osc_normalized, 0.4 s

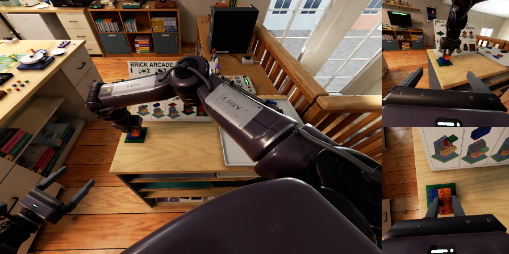R 629 -31 58, 32 -19 -93, -51 -86 0, 30. L 461 200 130, 60 -78 -19, -79 -61 0, 110. Base. Head -31 51. Camera 121 -36 611, 54 -32 -78, -51 -86 0

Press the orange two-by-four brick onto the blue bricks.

[-0.006, -0.010, 0.000, 0.000, 0.000, 0.000, 0.99, 0.000, 0.000, 0.000, 0.000, 0.000, 0.000, -1.00, 0.000, 0.000, 0.000, 0.000, 0.000]
